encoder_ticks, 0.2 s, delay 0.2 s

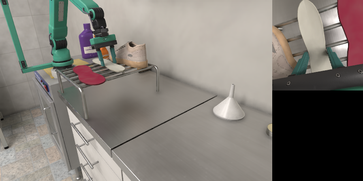R joints -8 23 94 50 -168, 518 77 168, 22 3 -97, -6 -100 -5, 51. Camera 1320 -330 426, -75 52 -42, 59 81 -5
1952,2308,3121,2615,141,51

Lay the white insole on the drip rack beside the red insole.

1949,2304,3159,2584,144,83
